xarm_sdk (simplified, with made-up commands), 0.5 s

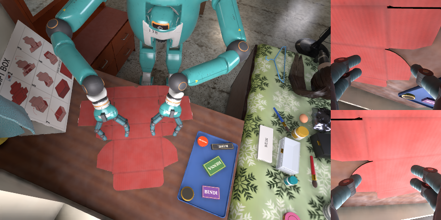R 661 -181 50, 44 25 -86, -21 96 17, 77, tips 0 -48 145, 12 47 146, -12 47 146. L 640 25 50, 49 -16 -86, -1 98 -19, 78, tips 0 48 145, 12 -47 147, -12 -47 147. Base. Camera 970 -14 796, -51 5 -86, -1 100 6
right.set_servo_cartesian([661.2, -181.4, 50.5, 168.6, 28.3, -172.9])
right.set_gripper_position(521)
right.move_thumb(0.0, -47.7, 145.4)
right.move_index(11.5, 46.6, 146.4)
right.move_middle(-11.5, 46.6, 146.4)
left.set_servo_cartesian([639.5, 25.1, 50.0, -167.7, 28.6, -173.7])
left.set_gripper_position(524)
left.move_thumb(0.0, 48.1, 145.4)
left.move_index(11.5, -46.8, 146.6)
left.move_middle(-11.5, -46.8, 146.6)
base.move(0.0, 0.0, 0.0)

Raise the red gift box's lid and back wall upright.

right.set_servo_cartesian([661.8, -180.4, 49.8, 168.7, 28.2, -172.8])
right.set_gripper_position(526)
right.move_thumb(0.0, -48.2, 145.4)
right.move_index(11.5, 47.0, 146.4)
right.move_middle(-11.5, 47.0, 146.4)
left.set_servo_cartesian([640.4, 25.6, 50.0, -167.6, 28.5, -173.6])
left.set_gripper_position(530)
left.move_thumb(0.0, 48.1, 145.3)
left.move_index(11.5, -47.2, 146.6)
left.move_middle(-11.5, -47.2, 146.5)
base.move(4.1, 8.2, -0.8)
